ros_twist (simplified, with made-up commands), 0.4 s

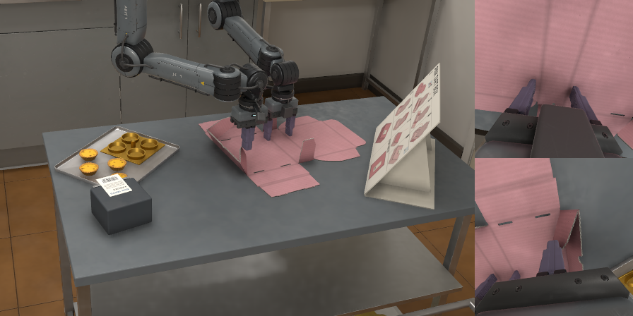R 341 -132 68, 0 0 -100, -55 -84 0, 0. L 350 75 15, 0 0 -100, -55 -84 0, 70. Base. Camera 1051 -1632 1006, -38 77 -51, 88 47 6

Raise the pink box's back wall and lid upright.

right_twist: {linear: {x: 0.132, y: 0.102, z: 0.094}, angular: {x: 0.01, y: 0.00, z: 0.00}}
right_gripper: {position: 0.040}
left_twist: {linear: {x: -0.003, y: -0.007, z: 0.017}, angular: {x: 0.00, y: 0.00, z: 0.06}}
left_gripper: {position: 0.080}
cmd_vel: {linear: {x: 0.000, y: 0.000}, angular: {z: 0.000}}
